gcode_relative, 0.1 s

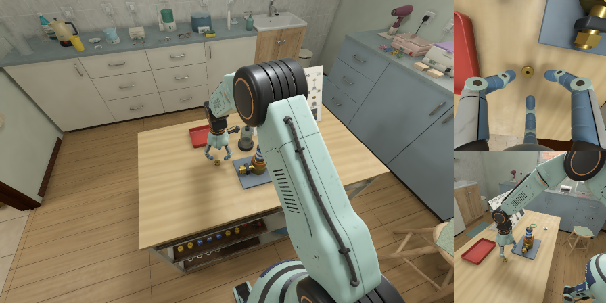R 563 66 883, 1 0 -100, -94 34 -1, 56, tips 0 -36 146, 31 18 146, -31 18 147. Base. Camera 43 188 1553, 60 -19 -77, -30 -96 0

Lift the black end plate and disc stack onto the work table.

G91 G1 X-5.6 Y-10.7 Z20.9 A0.1 B0.1 C-0.8 S56.0
